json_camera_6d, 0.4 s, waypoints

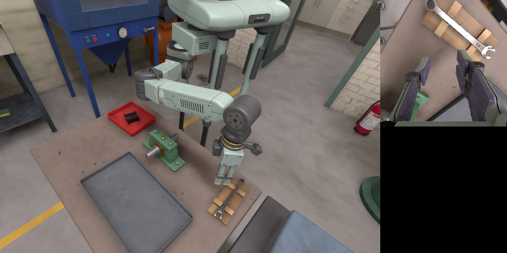R 100 146 626, -8 72 69, -5 69 -73, 42. Base. Camera 620, 8 -72 -69
{"arm": {"position": [0.100, 0.146, 0.626], "rotation": [0.996, 0.091, 0.022, -0.047, 0.687, -0.726], "gripper": 0.042}, "base": [0.000, 0.000, 0.000]}

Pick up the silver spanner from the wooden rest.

{"arm": {"position": [0.134, 0.171, 0.619], "rotation": [0.799, -0.363, 0.480, 0.596, 0.585, -0.550], "gripper": 0.042}, "base": [0.000, 0.000, 0.000]}
